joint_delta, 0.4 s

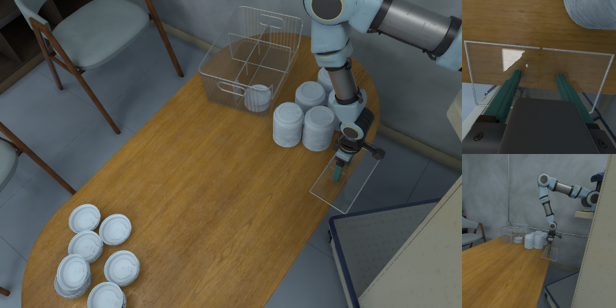R joints 34 70 5 135 10 -25 3, 407 -262 15, 0 0 -100, -71 -71 0, 60. Torso joints 677. Camera 742 303 1096, 0 -54 -84, -99 14 -9

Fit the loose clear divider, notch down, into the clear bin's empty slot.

R526510489501478491491501
